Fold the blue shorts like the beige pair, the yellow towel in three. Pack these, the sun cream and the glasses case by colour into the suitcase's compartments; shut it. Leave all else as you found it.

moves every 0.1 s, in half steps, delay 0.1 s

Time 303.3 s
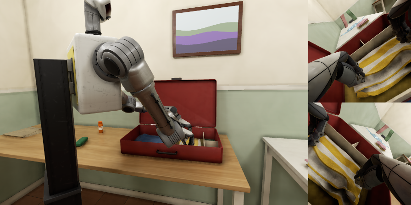C508 R553610508503600499600497492000t518546633i525555635m507553634r489555631e517556421 L560610556504600499403504525000t517457635i525445636m507445635r489445631e452541543

R479520504i499498499 L492522497t502480492i497512495m499505497
R476516505e495498512 L492516497t501491497i499507497m500502499
R476514505i500496499r500496500e502494513 L493514499t502480491i498515494m500506498r500504500
R479510504t503515495i498489496m500496498e504492512 L493512499t504468482i495522489m499510495
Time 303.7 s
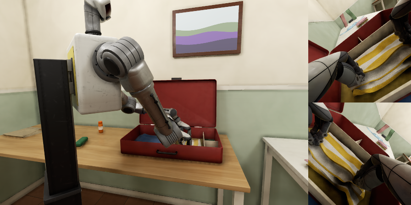C508 R550615509504600499600496492000t518544633i525555636m506553635r489555631e514557423 L559615557504600499403504525000t518454633i524445636m506447634r489445631e452542541

R481508503t506528488i495481492m500492496e503492510 L495510498t504467482i495522489m499511495
R489504501t507534482i494478489m499490494 Lt504468482
Rt504533482i493478489m499491495 L496500497t503471484m501503499
Rt504530483 Lt503471484m501501499
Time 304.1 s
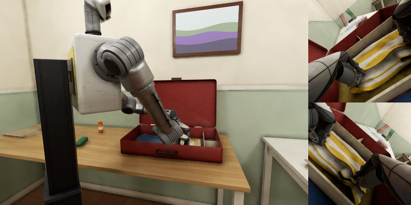C508 R546617510504600500600496492000t519550632i526555636m505548632r489551631e515556424 L558617557504600499403504525000t519449632i526444636m505456631r489449631e452543541

Rt503529484m501498499 Lt503471484
Rt503529484 Lt503471484i494524489m500502499
Rt503529484m500498499 Lt503471484i494525489
Rt503529484i493475488 Lt503471483i493525488
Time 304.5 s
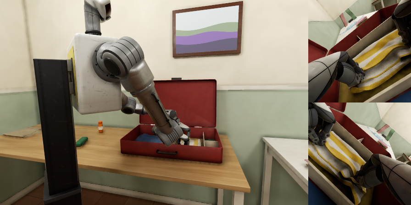C508 R546617510504600500600496492000t519551632i526556636m506546631r489551631e515556424 L558618557504600499403504525000t519449632i526443637m506456631r489449631e452543541

Rt503529484 Lt503471483i493526488m500502499
Rt503529484 Lt503470483i493525488m500502499
Rt503529483i493475488 Lt504470483
Rt503529483 Lt504470483
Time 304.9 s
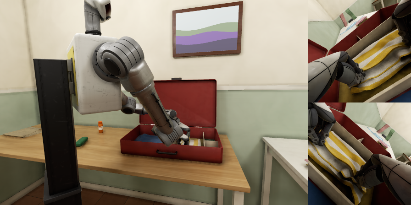C508 R546617510503600500600496492000t519551632i526556636m505546631r489551631e515556424 L558618557504600499403504525000t519449632i527444636m506457630r489449631e452543541

Rt503529483 Lt504470483
Rt503529483 Lt504470483
Rt503529484 L498498496t504470483
Rt503529484 L498500496t504470483
R499500498t503529484 L498502496t504470483
Rt503529483 L501502497t504470483
Rt503529483 Lt504470483
